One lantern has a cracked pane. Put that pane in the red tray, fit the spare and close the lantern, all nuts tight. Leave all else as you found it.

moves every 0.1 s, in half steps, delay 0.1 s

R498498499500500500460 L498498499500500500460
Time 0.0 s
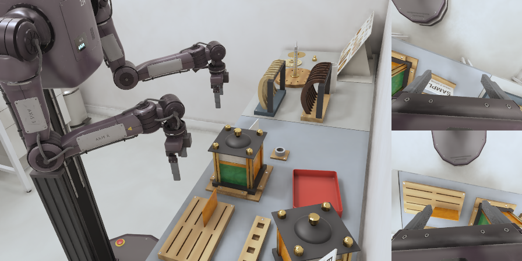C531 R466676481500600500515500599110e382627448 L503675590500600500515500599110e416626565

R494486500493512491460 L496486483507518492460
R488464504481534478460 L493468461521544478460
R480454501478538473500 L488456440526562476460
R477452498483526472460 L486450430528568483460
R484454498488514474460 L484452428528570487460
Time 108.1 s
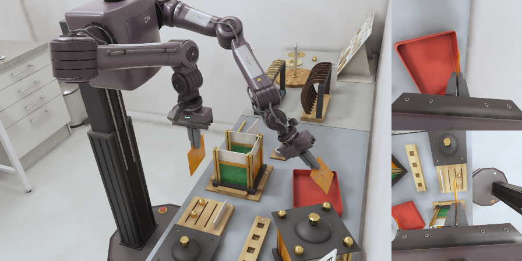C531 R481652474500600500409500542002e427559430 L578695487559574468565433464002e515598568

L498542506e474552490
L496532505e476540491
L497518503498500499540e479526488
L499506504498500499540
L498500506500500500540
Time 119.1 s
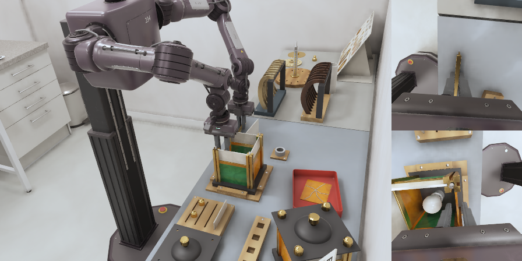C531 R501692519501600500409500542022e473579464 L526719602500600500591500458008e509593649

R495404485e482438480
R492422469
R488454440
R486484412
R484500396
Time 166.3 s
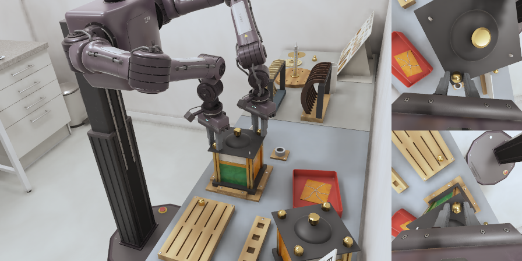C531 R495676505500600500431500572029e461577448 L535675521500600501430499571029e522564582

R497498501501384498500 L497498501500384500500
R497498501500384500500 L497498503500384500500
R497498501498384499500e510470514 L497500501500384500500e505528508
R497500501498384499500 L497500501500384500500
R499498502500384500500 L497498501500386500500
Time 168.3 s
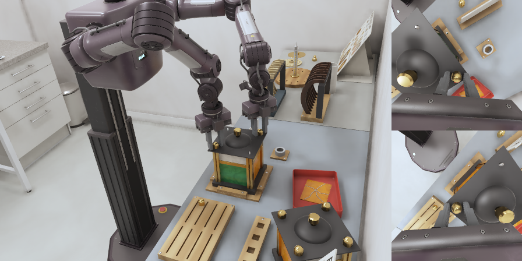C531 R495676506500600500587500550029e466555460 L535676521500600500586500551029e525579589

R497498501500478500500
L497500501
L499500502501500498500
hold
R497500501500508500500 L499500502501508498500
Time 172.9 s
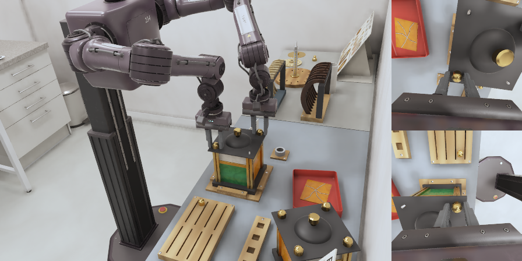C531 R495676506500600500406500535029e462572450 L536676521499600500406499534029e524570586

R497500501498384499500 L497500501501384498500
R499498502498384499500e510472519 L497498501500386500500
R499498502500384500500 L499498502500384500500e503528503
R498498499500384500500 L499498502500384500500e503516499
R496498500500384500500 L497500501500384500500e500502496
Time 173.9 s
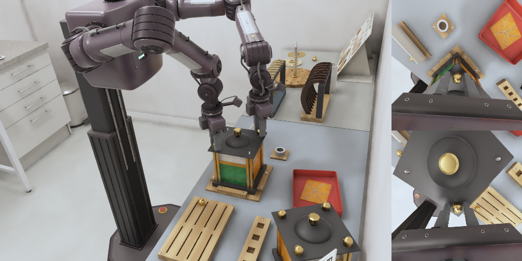C531 R495676506499600500541500409029e466557459 L536676521500600500542500409029e525579589

R497498501500384500500e501504498 L498498499500384500500e498504495
R497500501500384500500e502504501 L497498501500384500500e498500493
R497500501500384500500e502504501 L497498501500384500500e498498493
R497498501500384500500 L497498501500384500500e500504494
R497498501500384500500e504484517 L497500501500384500500e498500493
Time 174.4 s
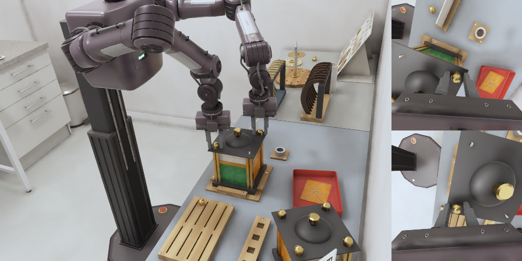C531 R495676506500600500600500498029e466556459 L536676521500600500600500498029e525579589

R500498500500394500481 L497500501500394500481e501502492
R500498500500434500500 L497498501500434500500
hold
L497498501500496500500
R497500503500500500500
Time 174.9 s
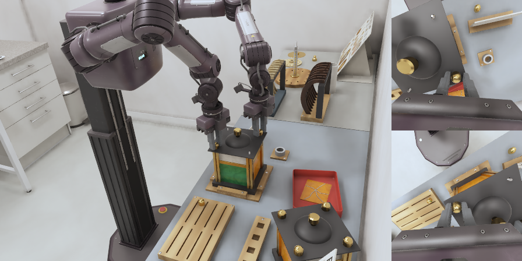C531 R495676505500600500575500566021e466552462 L535676521500600500575500566022e525579589

hold
R497500501500508500500 L499498502500510500500
R497500503500550500500 L499498502500550500500
R497500503500594500500 L499498502500594500500e498478489
R497500501500612500500 L499498502500614500500
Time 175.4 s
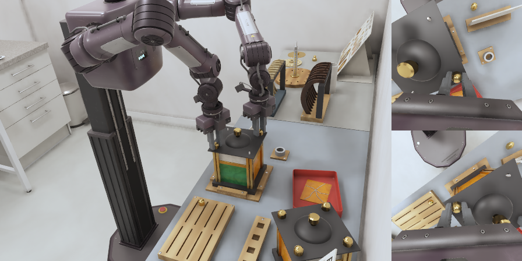C531 R495676505500600499585500553021e466554461 L535676521500600500584500554021e525578589

R497500501500616500500 L499498502500616500500e495466485
R497500501501618498500 L499498502499614497500
R497500501501616498500e495534479 L499498502499616497500
R497500501502616501500 L499498502501616498500
R497500501502616501500 L499498502501616498500
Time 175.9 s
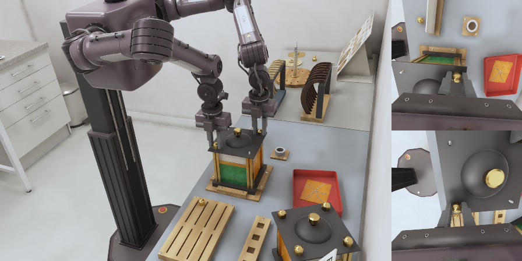C531 R495676506500600500590500457021e464563454 L535676521500600500591500458021e524569586

R497500501500616500500e493530485 L499498502501616498500
R497500501500616500500 L499498502500616500500e492484486
R497500503500616500500 L499498504500616500500e495492490
R497500503500616500500 L499498504500614500500e498498493
R497500503500616500500 L499498504498616499500e499498497
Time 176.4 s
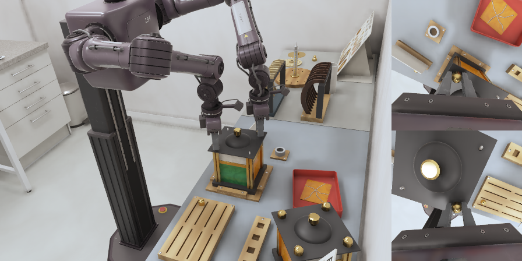C531 R495676505500600500501500400021e462571450 L535676521499600500502500400021e522563582

R497500503502616501500 L499498504498616499500e500504496
R497500503502616501500 L499498504501616498500e502508501
R497500501500614500500 L499498504500614500500e501512496
R497500501500614500500 L499498504500614500500e498502493
R499500502500616500500e500506500 L499498504500616500500e498502493
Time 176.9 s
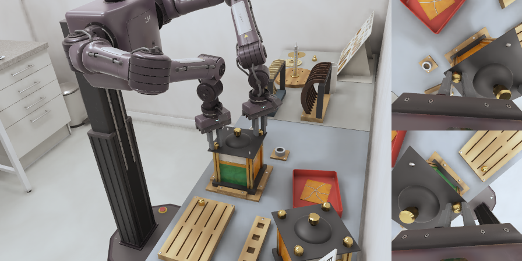C531 R495676505500600500406500466021e461578448 L535676521500600500406500465021e522564582

R499500502502616501500e501500503 L499498504500616500500e500504496
R499500502502616501500e501498503 L499498504500616500500e499500497
R499500502500616500500e503500503 L499498504500616500500e501508498
R499500502500616500500e503506503 L499498504500616500500
R499500502500616500500e503498503 L499498504500616500500e491484484
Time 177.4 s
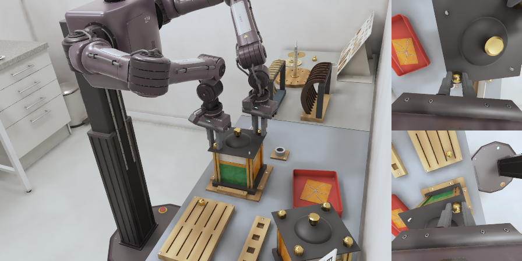C531 R495676505500600500428500570021e461579447 L535676521500600500428500569021e522564582

R497500501500608500510 L499498504501608498510
R499500502500566500508 L499498504501566498508
R499500502500522500500 L499498502500522500500
hold
hold
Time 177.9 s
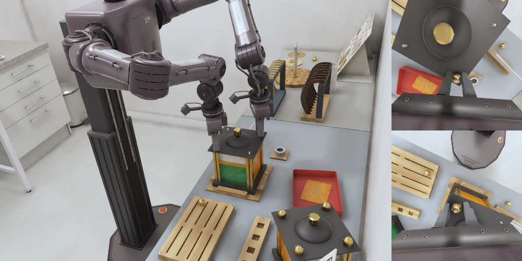C531 R495676505500600500494500600029e460580447 L535676521500600500493500600021e520560579

hold
R497498501
hold
hold
hold
R497498501500450500500e506484502 L497500503500450500500
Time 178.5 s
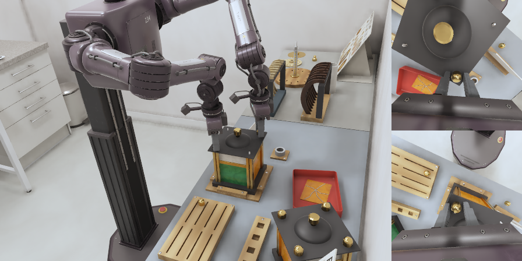C531 R495676506500600500494500600029e460580447 L536676521500600500493500600029e520560579

R497498501500400500500 L497500501500400500500
R499500504500386500500 L499498502500386500500
R497500503500386500500e507474509 L499498502500386500500
R497498501500384500500 L499500504500384500500
R497498501500384500500 L497500503500384500500
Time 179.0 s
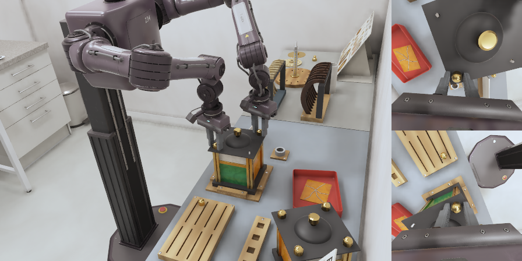C531 R495676506500600500423500564029e462575449 L536676521499600500422499563029e523567584

R499498502500384500500e510470514 L497498501500384500500
R500498500500384500500 L499498502501384498500
R498498499501384498500 L499498502501384498500
R497500501501384498500e507474515 L497500501500386500500
R497498501498384499500 L497498501500384500500
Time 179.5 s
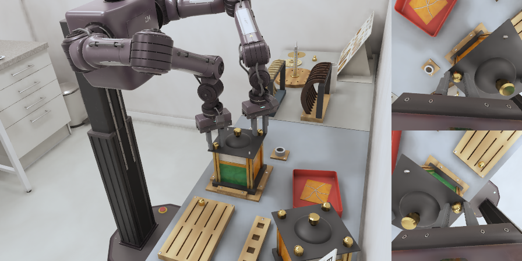C531 R495676506500600500405500469029e463567452 L536676521500600500405500468029e525576588

R497498501498384499500 L497498501500384500500e501512498
R497498501500384500500e507470522 L497500501500384500500e498502493
R497498501500386500500 L497498501500386500500e500500494
R497498501500384500500e506478517 L497498501500384500500e498498495
R497500501500384500500e504494508 L497500501500384500500e500502496
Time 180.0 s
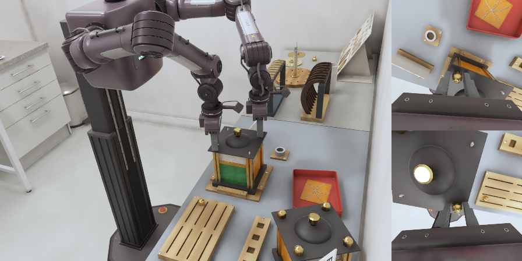C531 R495676506500600500498500400029e465558458 L536676521500600500498500400029e525579589

R500498500500384500500e501504498 L498498499500384500500e500502494
R500498500500384500500 L497498501500384500500e500502496
R497500501500386500500e500500500 L497498501500386500500e498502495
R497498501500386500500e500506496 L497498501500384500500e498504495
R497498501500384500500e501504498 L497498501500384500500e498502493
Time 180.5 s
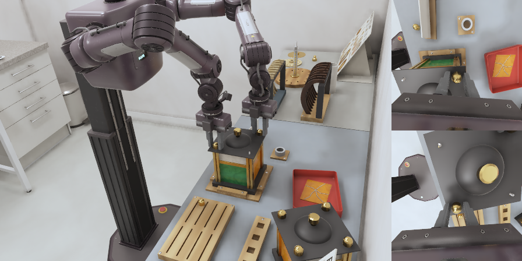C531 R495676506500600500589500455029e466556459 L536676521500600500589500455029e525579589

R497500501500384500500e502504501 L497500501500386500500e498496493
R497500501500384500500e501500503 L497498501500384500500e498502493
R498498499500392500471 L497498501500392500471e500502494
R498498499500434500500 L497498501500434500500
L497498501500478500500
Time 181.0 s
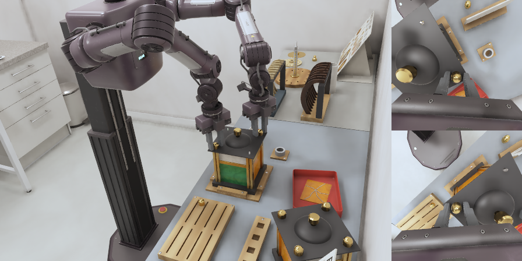C531 R495676506500600500581500558029e466555460 L536676521500600500581499559029e525579589

R497498501500498500500
hold
hold
R499500502500508500500 L499498502500508500500
R499500502500550500500 L499498502500550500500e499484491
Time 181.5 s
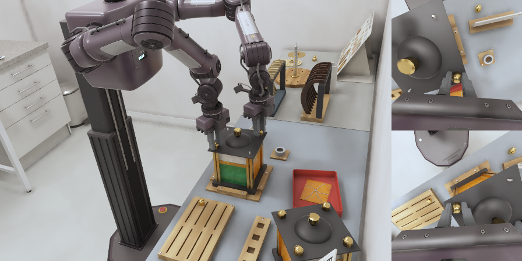C531 R495676506500600500575500566021e466554460 L535676521500600500575500567021e525579589

R497500501500594500500 L499498502500594500500
R497500501500612500500 L499498502500612500500
R497500501500614500500 L499498502500616500500e495468485
R497500501500616500500 L499498502498616499500
R497500501500616500500 L499498502498616499500
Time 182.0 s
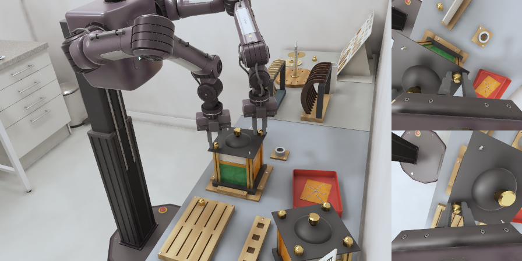C531 R495676506500600500600500501021e465561455 L535676521500600500600500502021e525572586

R497500501502616501500 L499498502501616498500e489468477
R497500501502616501500e494528487 L499498502501616498500
R497500501500616500500 L497498501501614498500e491478484
R497500501500616500500 L497498501499614497500
R497500501500616500500 L497498501500616500500e496496492
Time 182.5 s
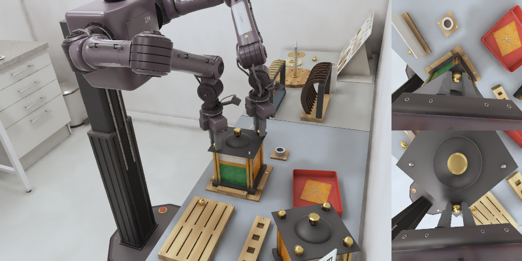C531 R495676506500600500544500410021e463570451 L536676521500600500545500411021e522564582

R497500503500616500500 L497498503500618500500e502508501
R497500503500616500500 L497498503500616500500e501506498
R497500503502616501500 L497498503500616500500e500502496
R497500503502614501500 L499498504500616500500e500504496
R497500503500616500500e497518497 L499498504500616500500e501506498
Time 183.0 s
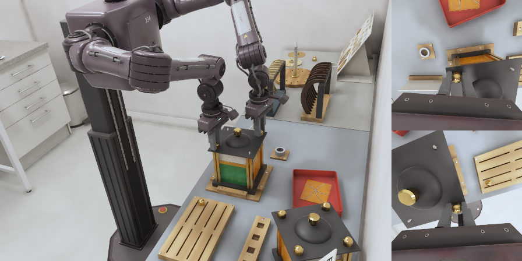C531 R495676505500600500438500421021e461577448 L536676521500600500439500421021e522563582

R497500503500616500500e502500501 L499498504500614500500e501506498
R499500504500616500500 L499498504500614500500e500504496
R499500504500616500500e502502501 L499498504500616500500e498502493
R499500502500616500500e502500501 L499498502500618500500e500504496
R497500501500616500500e502500501 L497498501500618500500e500506496
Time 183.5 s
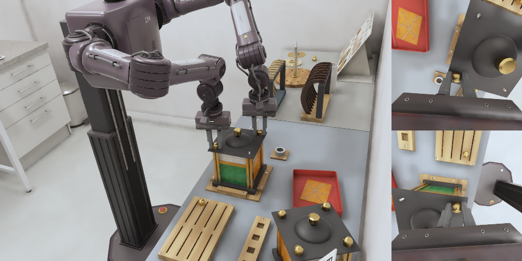C531 R495676506500600500405500532021e461579448 L535676521500600500405500530021e522563582

R497500501502618501500e502498501 L497498501500616500500
R497500501500618500500 L497498501500616500500
R496498500500608500500 L496500500500610500500
R496498500500568500500 L495498502500568500500
L497498503500524500500
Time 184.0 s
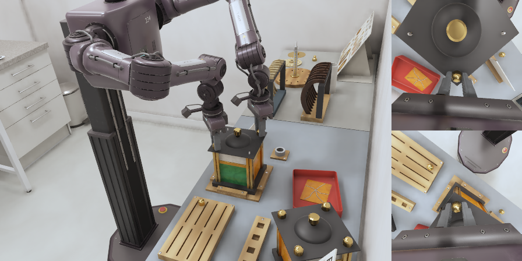C531 R496676506500600499475501597022e460582447 L536676521500600500474500597022e520559579

R499498502500504500500
hold
R499498502500500500515 L497498503500500500515
hold
hold
hold
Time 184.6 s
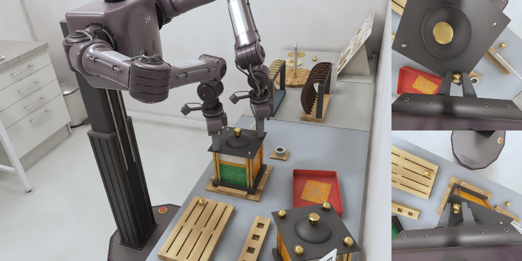C531 R495676505500600500494500600025e460582447 L535676521500600500494500600026e519558578

R497500501
R497500501e502492501
Re503494503
hold
hold
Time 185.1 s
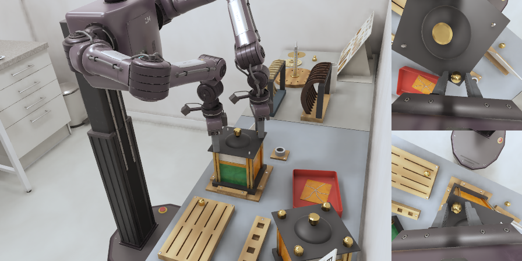C531 R495676506500600500494500600036e460582447 L535676521500600500494500600036e520558578

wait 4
L497498501
hold
hold
R497498501500452500500 L497498501500450500500
R497498501500402500500 L497498501500400500500
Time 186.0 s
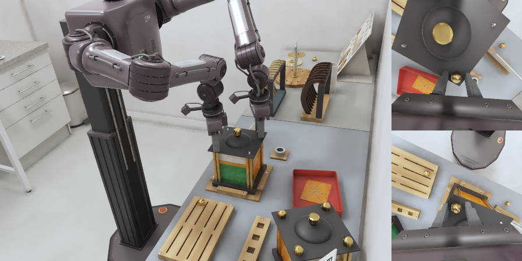C531 R495676506500600500489500599036e460582447 L535676521500600500488500599036e520558578

R499498502500386500500e506474507 L499498502500384500500e520554527
R499500502500384500500 L499500502500384500500
R499498502500384500500 L499500504500386500500
R497498501501384498500e505470508 L497498501500386500500
R496498500501384498500 L497498501500384500500
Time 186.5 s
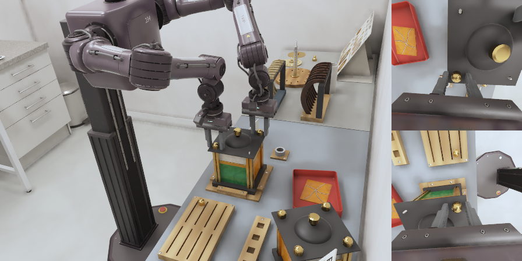C531 R496676506500600500406500535036e461576449 L535676521500600500406500534036e524569585

R497498501498384499500 L497498501500384500500e504526506
R499498502498384499500 L497498501500384500500
R500500500500384500500 L499500502500384500500
R497500501500386500500e506474513 L499500502500384500500
R499498502501384498500 L498498499500384500500e499520502
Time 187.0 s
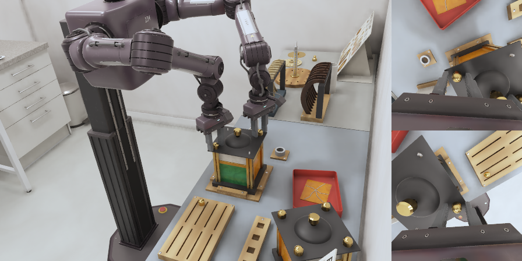C531 R495676506500600500428500431036e463568452 L536676521500600500429500430036e525577588

R497498501500384500500 L497498501500386500500e500500496
R496498500500384500500 L497498501500386500500e500496494
R497498501500384500500 L496498500500384500500e500504496
R499498502500386500500 L497498501500384500500e500502496
R498498499500386500500e502488507 L497500501500384500500e500502494
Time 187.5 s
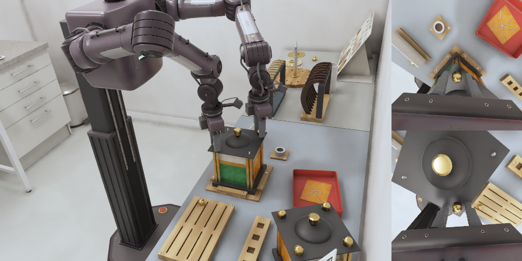C531 R495676506500600500531500405036e465559457 L535676521500600499532499405036e525579589

R498498499500384500500e500500500 L499498502500384500500e499500491
R497500501500384500500e502502501 L497498501502386501500e498504493
R497500501501384498500e501500503 L498498499500386500500e500502494
R497500501500384500500e501498503 L497500501500384500500e498500493
R498498499500384500500e501504498 L497498501500384500500e498502493
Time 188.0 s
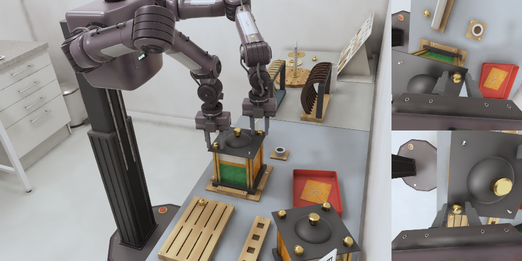C531 R495676506500600500599500487036e466556459 L536676521500600500599500487036e525579589

R498498499500384500500 L497498501500384500500e498500495
R497498501500394500464e504486517 L497498501500392500464e500504496
R499498502500434500500 L497498501500434500500
L497498501500478500500
hold
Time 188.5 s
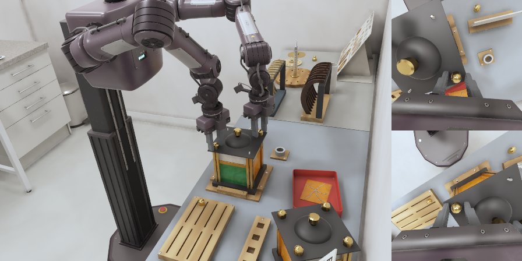C531 R495676506500600500575500566026e466554461 L535676521500600500575500566036e525580589

L497500501
hold
R497500501500508500500 L499500502500508500500
R497500501500550500500 L499500502500550500500
R499500502500594500500 L497500501500594500500
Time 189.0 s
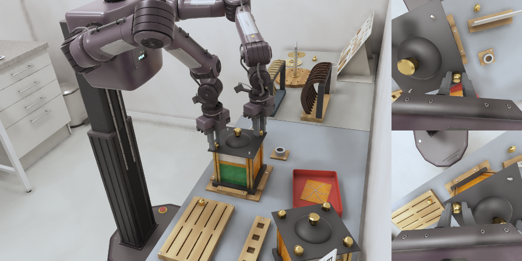C531 R495676506500600500577500564021e466554461 L535676521500600500576500565021e525580589

R497500501500612500500 L499500504500614500500e498470489
R497500501500618500500 L497500501500618500500
R497500501500618500500 L497500501500616500500
R497500501500616500500 L497498501500616500500e493466485
R497500501500616500500e493528485 L499498504500618500500
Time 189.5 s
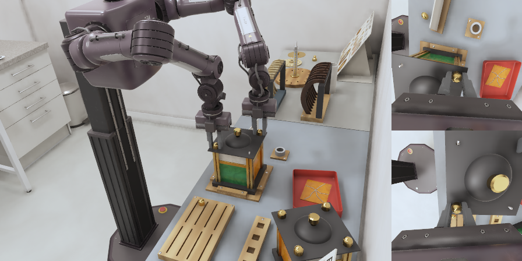C531 R495676506500600500591501458021e464563454 L535676521500600500591500459022e525573586

R497500501500618500500 L497498501498618499500
R497500501500618500500 L497498501500618500500
R497500501499616502500 L497498503500616500500
R497500501499616502500 L497498503500616500500e494488487
R499500502500616500500 L497498503500616500500e498500493
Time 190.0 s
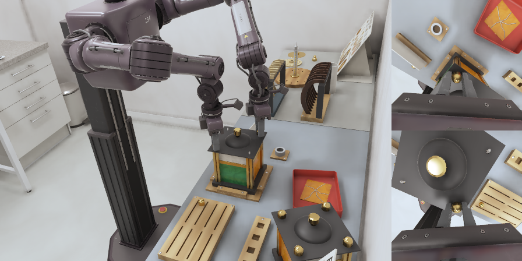C531 R495676506500600500513500401022e462571450 L536676521500600500513500401022e522564582

R499498502500618500500 L497498503498616499500e501504498
R499498502500618500500 L499498502498618499500e501506498
R499500502500616500500 L499498502500616500500e501508498
R497500501500616500500 L497498501500616500500e502510501
R497500501500616500500e498504499 L497498503500618500500e498502493
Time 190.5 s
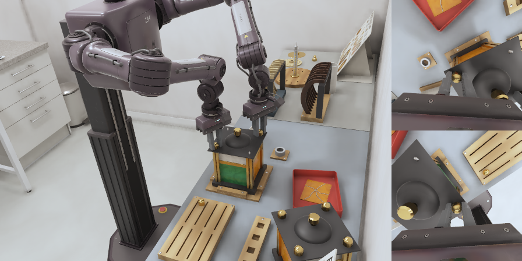C531 R495676505500600500411500455021e461579448 L535676521500600500411500454022e522564582

R499500502500618500500e505496504 L497498501500618500500e497500490
R499500504500618500500e503500503 L497498501500618500500e500504496
R499498502500618500500e501500503 L497500501500618500500e499500497
R499498502500618500500 L497500501500616500500e501506498
R499498502501616498500e500500500 L497498501500616500500e500504496
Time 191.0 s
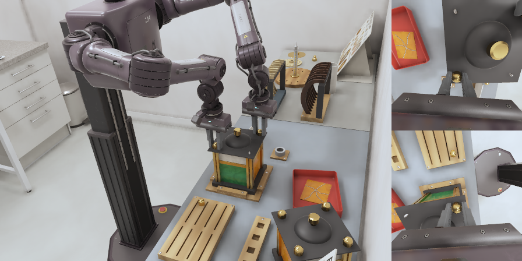C531 R495676506500600500421500561022e461579448 L535676521500600500420500560022e522563582

R497498501500616500500e503498503 L497498501499618502500
R497498501500608500500 L496498500500610500500
R498500499500568500500 L497498503500568500500
R497500501500524500500
L497498503500504500500
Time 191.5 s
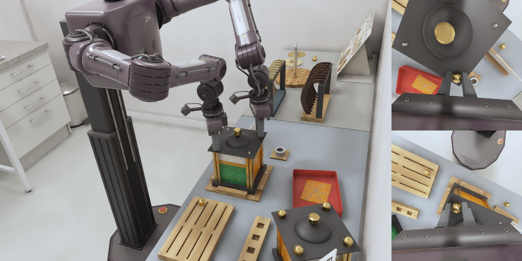C531 R495676506500600500493500600022e460582447 L535676521500600500493500600022e521560580

hold
R497500501500500500515 L499498504502500501515
hold
hold
hold
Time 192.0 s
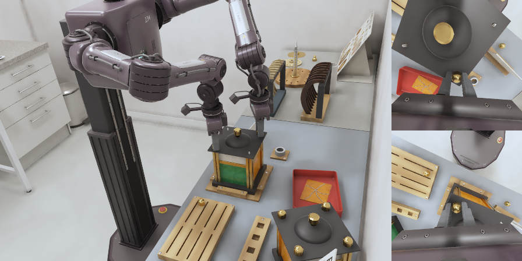C531 R495676506500600500494500600021e460582447 L535676521500600500494500600022e520560579

L497498501
hold
hold
hold
R499474502e504472501 L497474501
R498452499500498500500e500448500 L496452505498496499500
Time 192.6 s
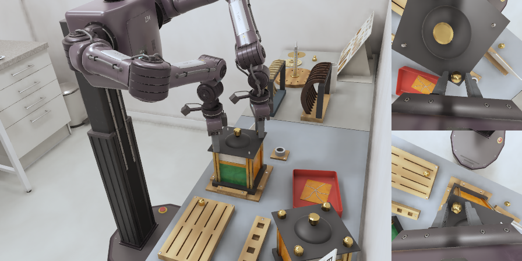C531 R495676506500600500494500600036e460582447 L535676521499600501494499600036e520560579

R491450490498480499500e489450489 L490450522498480499500
R482462478498458499500e483450489 L483464540500458500500
R477480466500438500500e471450481 L476482559500436500500
R474496456500424500500e463466473 L470498574500420500500
R470504455500416500500e461482473 L465504581502414501500
